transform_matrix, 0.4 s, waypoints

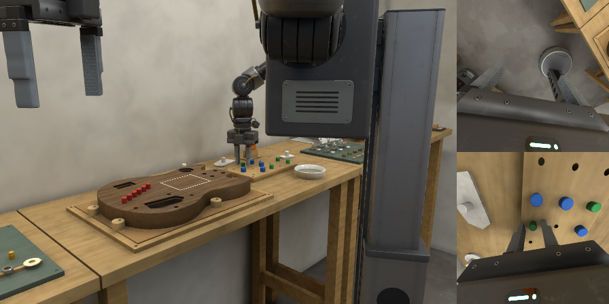R 326 -581 39, 0 0 -100, -98 21 0, 32. L 322 460 403, 0 0 -100, 0 -100 0, 110. Base. Camera 33 863 443, 23 -94 -24, -97 -23 -1
right matrix: -0.206 -0.979 -0.003 0.326 -0.979 0.206 0.001 -0.581 0.000 0.003 -1.000 0.039; gripper: 0.032
left matrix: 1.000 0.000 0.000 0.322 0.000 -1.000 0.000 0.460 0.000 0.000 -1.000 0.403; gripper: 0.110
base: 0.000 0.000 0.000

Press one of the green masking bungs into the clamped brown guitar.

right matrix: -0.206 -0.979 -0.001 0.326 -0.979 0.206 0.001 -0.580 0.000 0.001 -1.000 0.035
